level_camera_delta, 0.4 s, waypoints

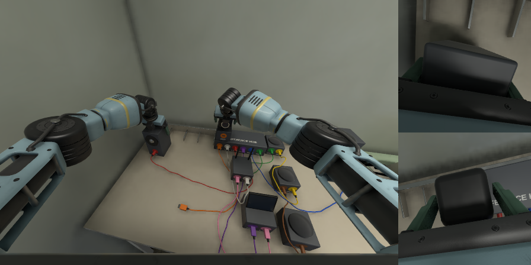R 142 416 591, 11 85 51, 98 0 -20, 90. L -223 476 573, 7 96 26, 97 0 -24, 90. Base. Head 0 40. Camera 590, 0 64 76, 100 0 0

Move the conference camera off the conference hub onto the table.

R500500500500501500460 L500500500500500500490 B500500500
